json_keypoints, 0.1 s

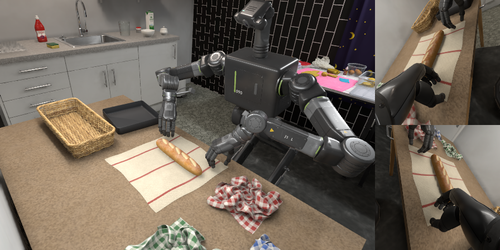R 417 -158 23, 0 0 -100, 68 74 0, 32, tips 15 24 125, 21 70 125, 4 71 125, -13 71 121, -28 73 109. L 411 132 23, 0 0 -100, -69 73 0, 32, tips 15 -23 124, 21 -70 125, 4 -71 125, -12 -71 122, -27 -73 109. Base. Camera 1006 583 603, -59 -64 -50, -75 66 4
{"right": {"points": [417.1, -157.4, 142.7, 399.6, -177.0, 22.8, 434.5, -138.9, 22.6], "thumb": [15.1, 23.8, 124.7], "index": [21.0, 70.3, 125.4], "middle": [3.7, 70.6, 125.0], "ring": [-12.6, 70.7, 121.5], "little": [-27.6, 73.3, 109.3]}, "left": {"points": [411.1, 131.5, 142.9, 392.8, 150.7, 23.0, 428.8, 112.6, 22.8], "thumb": [15.2, -23.1, 124.3], "index": [20.9, -70.3, 125.2], "middle": [4.1, -70.8, 124.9], "ring": [-12.4, -70.9, 121.6], "little": [-27.4, -73.1, 109.1]}, "base": [0.0, 0.0, 0.000]}

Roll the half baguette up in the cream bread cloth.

{"right": {"points": [417.1, -157.2, 141.1, 399.7, -176.7, 21.2, 434.4, -138.8, 21.0], "thumb": [15.2, 23.5, 124.7], "index": [21.0, 70.1, 124.7], "middle": [3.7, 69.9, 125.4], "little": [-27.9, 72.8, 109.2]}, "left": {"points": [411.1, 131.6, 141.9, 392.7, 150.8, 22.0, 428.9, 112.7, 21.8], "thumb": [15.3, -22.6, 124.1], "index": [20.9, -69.9, 125.1], "middle": [4.1, -70.3, 125.3], "ring": [-12.4, -70.8, 121.7], "little": [-27.4, -73.0, 109.1]}, "base": [0.0, 0.2, 0.000]}
